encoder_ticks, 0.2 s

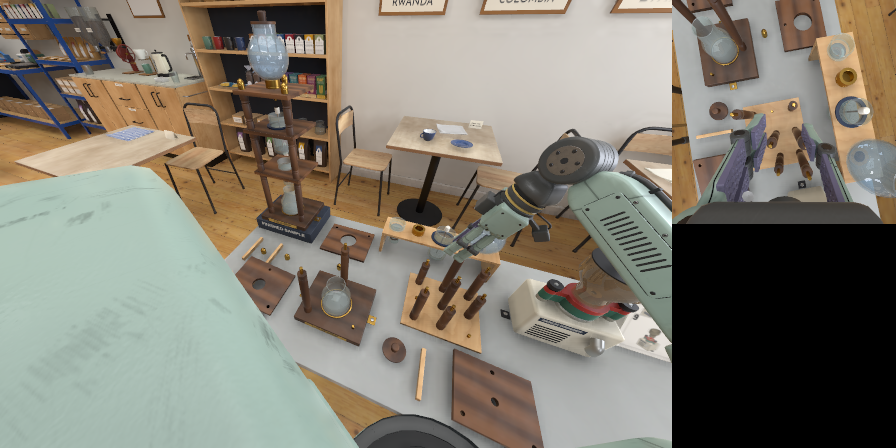R joints 43 90 -66 105 111 -98 -38, 669 133 229, -9 33 -94, 97 25 -1, 45. Torso joints 619. Base. Head 48 42. Camera 212 62 615, 50 55 -67, 74 -67 0
2543,3073,1302,3238,3306,930,1614,45,619,0,0,2048,2591,2524

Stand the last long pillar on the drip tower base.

2527,3084,1297,3174,3284,931,1609,45,618,0,0,2048,2589,2524
